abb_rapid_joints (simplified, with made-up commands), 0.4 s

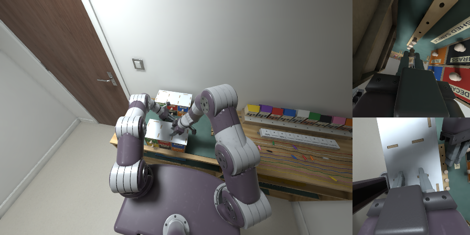R joints -30 48 1 111 -98 -26 43, 392 120 176, -1 51 -86, 100 0 -1, 40. L joints 14 67 23 55 -127 -63 -129, 537 146 99, 1 -73 -68, 98 15 -15, 16. Torso joints 832. Base. Camera 12 16 869, 58 12 -81, 20 -98 0
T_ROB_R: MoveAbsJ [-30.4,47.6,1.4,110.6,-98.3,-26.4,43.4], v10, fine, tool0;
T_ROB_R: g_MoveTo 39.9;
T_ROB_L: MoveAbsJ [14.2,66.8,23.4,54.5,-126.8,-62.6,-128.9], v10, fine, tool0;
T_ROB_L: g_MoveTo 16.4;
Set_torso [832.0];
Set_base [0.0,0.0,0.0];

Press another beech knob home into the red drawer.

T_ROB_R: MoveAbsJ [-30.9,48.6,2.1,110.0,-96.6,-25.3,41.6], v20, fine, tool0;
T_ROB_R: g_MoveTo 40.1;
T_ROB_L: MoveAbsJ [19.0,54.8,23.9,68.3,-123.1,-68.4,-99.6], v200, fine, tool0;
T_ROB_L: g_MoveTo 0.0;
Set_torso [830.7];
Set_base [0.1,0.0,0.0];
